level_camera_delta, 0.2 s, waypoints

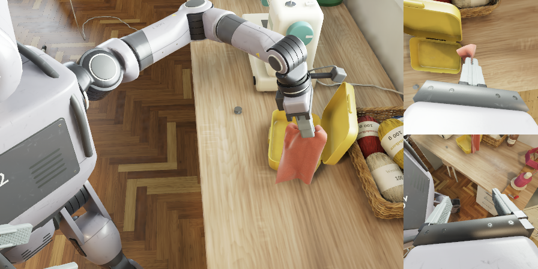R -214 518 288, 54 63 56, 77 -10 -63, 94. L 241 677 686, 35 93 -8, -24 1 -97, 3. Camera 877, 0 71 70, 100 0 0

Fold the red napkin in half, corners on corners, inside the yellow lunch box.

R500500500 L501499503500493500502
